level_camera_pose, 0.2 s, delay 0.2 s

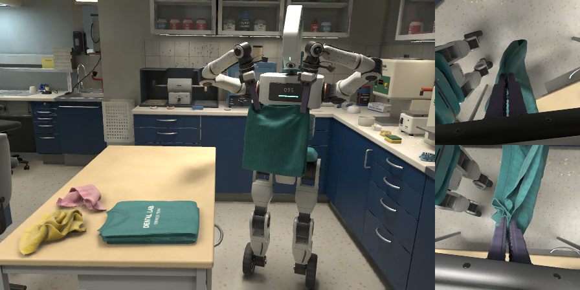R 186 255 1618, 30 95 5, -9 8 -99, 6. L 381 255 1555, -6 99 12, -41 9 -91, 5. Base. Camera 1442, 0 26 97, 100 -2 0
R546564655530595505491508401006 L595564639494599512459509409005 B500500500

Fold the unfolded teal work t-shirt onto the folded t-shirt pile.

R546564655530595505491508401005 L595564639494599512459509409000 B500500594
